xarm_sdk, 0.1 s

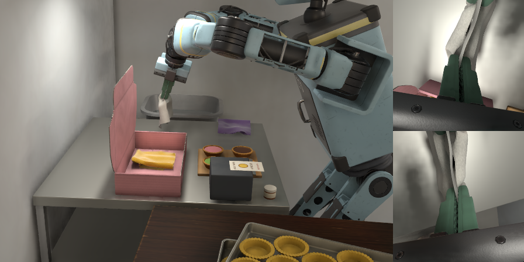R 571 -116 157, 26 18 -95, 96 1 27, 2. L 576 -34 159, 26 -20 -95, -97 1 -26, 2. Base. Camera 458 1451 580, 0 -94 -35, -100 -1 3
right.set_servo_cartesian([571.4, -115.7, 157.4, 164.2, -9.7, 93.2])
right.set_gripper_position(18)
left.set_servo_cartesian([575.6, -34.3, 159.4, -164.5, -11.0, -93.4])
left.set_gripper_position(18)
base.move(0.0, 0.0, 0.0)

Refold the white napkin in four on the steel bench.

right.set_servo_cartesian([571.3, -116.6, 153.3, 162.6, -9.5, 93.0])
right.set_gripper_position(0)
left.set_servo_cartesian([576.0, -33.2, 155.4, -163.1, -10.6, -93.2])
left.set_gripper_position(0)
